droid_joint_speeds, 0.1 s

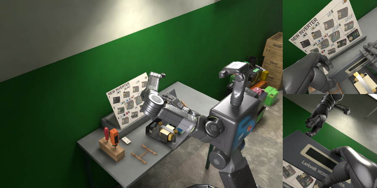R joints 9 4 -42 114 -65 -36 64, 485 21 224, 90 18 -40, 40 5 92, 96, tips 15 -1 126, 22 114 121, 3 109 125, -12 110 120, -28 113 96. L joints 121 35 -113 93 99 -74 58, 495 154 308, -32 -3 -95, -95 -5 32, 32, tips 15 -23 124, 24 -70 126, 6 -70 125, -10 -40 66, -22 -39 59. Torso joints 367. Base. Camera -476 1190 1375, 59 -57 -57, -70 -71 -1

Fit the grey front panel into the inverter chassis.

[0.01, 0.00, 0.00, 0.02, 0.04, -0.02, -0.04, 0.14, 0.000, 0.000, 0.000, 0.000, 0.000, 0.000, 0.000, 0.000, 0.000, 0.000, 0.000, 0.000, 0.000, 0.000, 0.000, -0.09, -0.65, 0.07, -0.51, 0.14, -0.13, 0.28, 0.67, 0.000, 0.000, 0.000, 0.000, 0.000, 0.000, 0.000, 0.000, 0.000, 0.000, 0.000, 0.000, 0.000, 0.000, 0.000, -0.008, 0.000, 0.000, 0.00]
